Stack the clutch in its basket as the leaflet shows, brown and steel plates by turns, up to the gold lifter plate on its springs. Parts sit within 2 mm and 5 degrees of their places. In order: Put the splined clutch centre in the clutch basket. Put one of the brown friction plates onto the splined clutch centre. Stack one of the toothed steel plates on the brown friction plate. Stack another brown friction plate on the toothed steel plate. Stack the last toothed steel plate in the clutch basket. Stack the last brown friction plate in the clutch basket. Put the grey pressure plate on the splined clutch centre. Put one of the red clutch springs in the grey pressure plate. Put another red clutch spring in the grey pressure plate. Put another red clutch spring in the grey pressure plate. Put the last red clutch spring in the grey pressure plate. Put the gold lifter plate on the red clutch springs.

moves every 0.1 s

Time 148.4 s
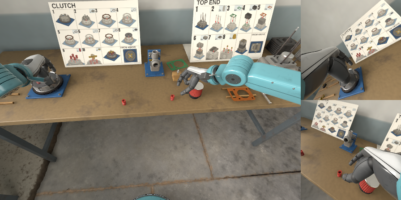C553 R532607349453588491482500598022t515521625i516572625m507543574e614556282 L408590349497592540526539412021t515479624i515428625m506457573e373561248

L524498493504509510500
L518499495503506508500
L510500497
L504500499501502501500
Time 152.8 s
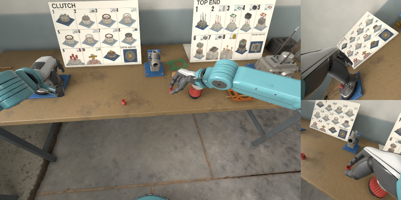C553 R522608349452588495490500599003t515535624i516561625m507544564e608561286 L416589347491589545512545412021t515479624i515428625m506457573e374563249

R476482507500517500500e478504517
R476485508500518500500
R476486509500518500500
R476487508501518499500
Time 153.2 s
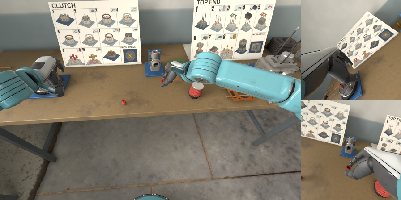C553 R512601352452588506515501599003t515535624i516561625m507545563e598562293 L416589347491589545512545412021t515479624i515428625m506457573e374563249

R475489508501518499500
R475490508500519500500
R478492507500517500500
R482494505500513500500
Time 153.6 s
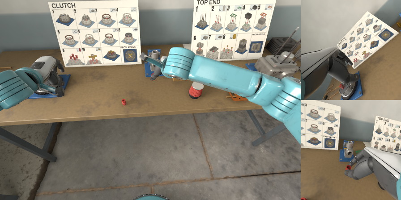C553 R502596356456588519540501591003t515535624i516561625m507545563e582564300 L416589347491589544512545412021t515479624i515428625m506457573e374563249

R488496503500508500500
R495498502500504499500
hold
hold
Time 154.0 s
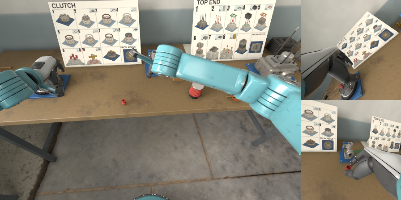C553 R499595357458588522548500588003t515535624i516561625m507545563e576564301 L416589347491589545512545412021t515479624i515428625m506457573e374563249

hold
B500503500
B500510500
B500519500
R498500499 B500529500
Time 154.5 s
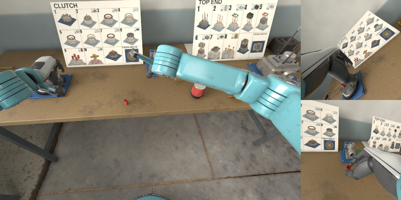C553 R499595357458588522547500588003t515535624i516561625m507545563e576564301 L416589347491589545512545412021t515479624i515428625m506457573e374563249

B501539500
B501547499
B501554499
B500559499
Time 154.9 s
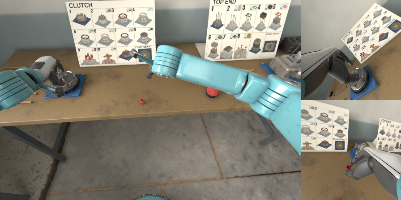C553 R499595357458588522547500588003t515535624i516561625m507545563e576564301 L416589347491589544512545412021t515479624i515428625m506457573e374563249

B500564500
B501566500
B501568499
B501567499
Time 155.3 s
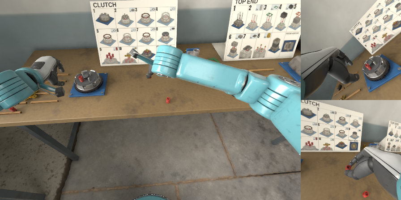C553 R499595357458588522547500588003t515535624i516561625m507545563e573564301 L416589347491589545512545412021t515479624i515428625m506457573e370563249

B500565499
B500562500
B500558500
B501551500
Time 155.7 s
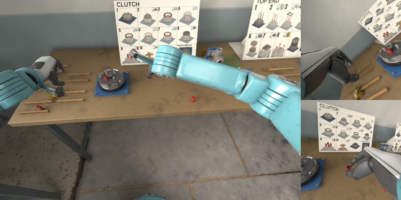C553 R499595357458588522547500588003t515535624i516561625m507545563e577564301 L416589347491589545512545412021t515479624i515428625m506457573e374563249

B501543499
B501535499
B500526500
B500516500
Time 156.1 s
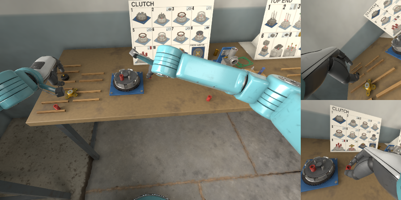C553 R499595357458588522547500588003t515535624i516561625m507545563e577564301 L416589347491589545512545412021t515479624i515428625m506457573e375563249

Rt503510497 B500507500
R502500501500500501500
Re501497501
hold
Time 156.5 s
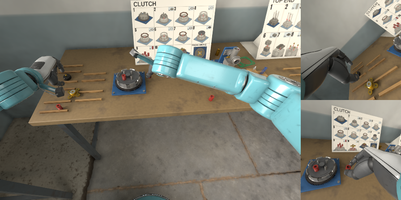C553 R499595357458588522547501588003t517535624i516561625m507545563e576564301 L416589347491589545512545412021t515479624i515428625m506457573e374563249

hold
Rt500510497
hold
hold
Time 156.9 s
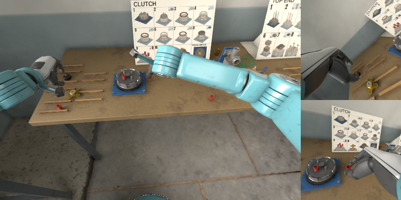C553 R499595357458588522547501588003t517535624i516561625m507545563e577563301 L416589347491589545512545412021t515479624i515428625m506457573e374563249

R490498505
R479496510
R467498515
R462503517
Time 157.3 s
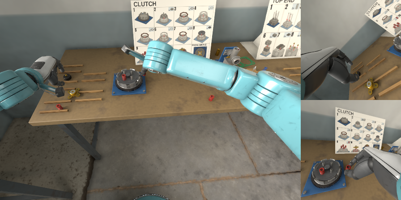C553 R494594360458588522547501588003t516535624i516561625m507545563e568562303 L416589347491589545512545412021t515479624i515428625m506457573e374563249

R464510516501500500500
R471514513e467499500
R481512509e478499499
R489507506e486499500
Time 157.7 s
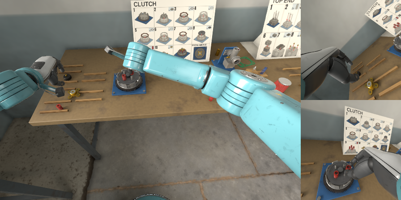C553 R479599367458588522547500588003t516535624i516561625m507545563e554562303 L416589347491589545512545412021t515479624i515428625m506457573e374563249

R494505503
R496503502
hold
hold
